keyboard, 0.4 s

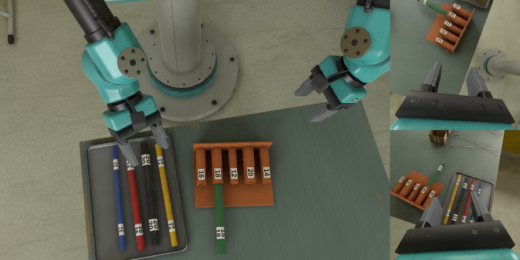R -96 755 220, 33 63 -70, -81 -19 -55, 60. L 246 755 320, -50 83 -25, -35 7 93, 54. Camera 953, 0 94 33, 100 0 0

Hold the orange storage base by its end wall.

R> d70 f36 s45 i3 e14 l3 x9 L> a28 f44 s21 i2 e8 j2 x12
